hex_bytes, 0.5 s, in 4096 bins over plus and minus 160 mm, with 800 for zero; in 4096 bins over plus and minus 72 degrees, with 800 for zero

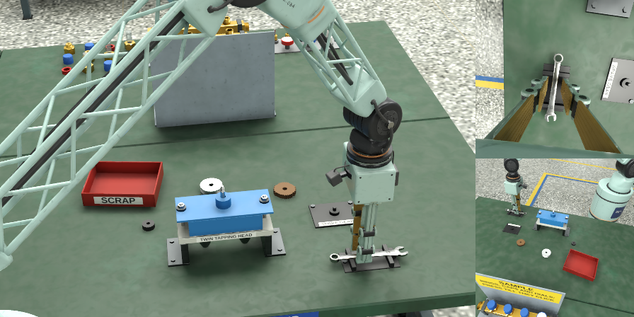R 238 1094 1244, 0 100 0, -10 0 99, 32. Base. Camera 1137, -2 57 82, 100 3 0

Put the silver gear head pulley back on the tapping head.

9A99A840A8008008009D0800800800
